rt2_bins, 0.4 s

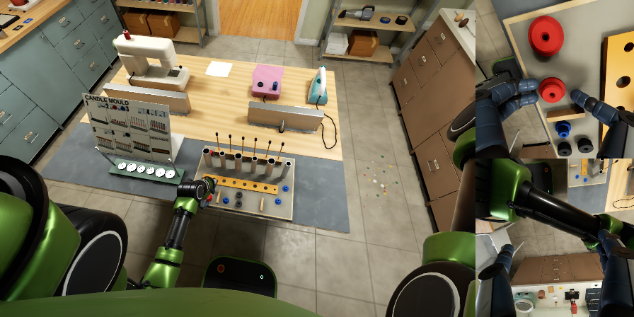R 233 -344 1587, 0 0 -100, 100 0 0, 126, tips 0 -75 146, 12 74 147, -12 74 147. L 403 203 869, 0 0 -100, 95 -30 -1, 43, tips 0 30 128, 12 -30 131, -12 -30 131. Base. Head 10 59. Camera 99 10 1769, 51 9 -86, 18 -98 0

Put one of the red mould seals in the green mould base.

0 128 128 128 128 128 128 0 128 128 128 128 128 128 128 128 128 129 129 135 128 128 128 179 128 122 127 128 132 128 128 132 128 128 128 128 128 128
